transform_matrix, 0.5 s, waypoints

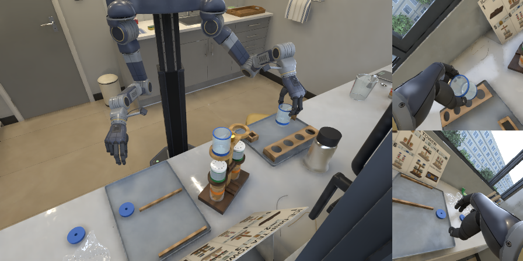R 543 -279 163, 41 -5 -91, 90 -11 42, 50, tips 15 14 124, 24 80 125, 6 79 125, -10 40 66, -21 39 60. L 520 422 273, -1 -2 -100, -97 -23 1, 50, tips 15 -13 124, 24 -80 126, 6 -77 125, -10 -42 56, -22 -42 51. Base. Camera 1185 -117 800, -75 16 -64, 22 98 -1
right matrix: 0.121 0.902 0.415 0.543 0.993 -0.108 -0.054 -0.279 -0.004 0.418 -0.908 0.163; gripper: 0.050; thumb: 0.015 0.014 0.124; index: 0.024 0.080 0.125; middle: 0.006 0.079 0.125; ring: -0.010 0.040 0.066; little: -0.021 0.039 0.060
left matrix: 0.228 -0.974 -0.007 0.520 -0.974 -0.228 -0.017 0.422 0.015 0.011 -1.000 0.273; gripper: 0.050; thumb: 0.015 -0.013 0.124; index: 0.024 -0.080 0.126; middle: 0.006 -0.077 0.125; ring: -0.010 -0.042 0.056; little: -0.022 -0.042 0.051
base: 0.000 0.000 0.000

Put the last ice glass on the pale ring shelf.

right matrix: 0.121 0.902 0.415 0.543 0.993 -0.109 -0.053 -0.279 -0.003 0.419 -0.908 0.163; gripper: 0.051; thumb: 0.014 0.013 0.124; middle: 0.005 0.080 0.125
left matrix: 0.228 -0.974 -0.007 0.520 -0.974 -0.228 -0.017 0.421 0.015 0.011 -1.000 0.274; gripper: 0.036; thumb: 0.017 -0.036 0.121; index: 0.023 -0.068 0.124; middle: 0.006 -0.066 0.123; ring: -0.011 -0.042 0.057
base: 0.023 -0.093 0.257
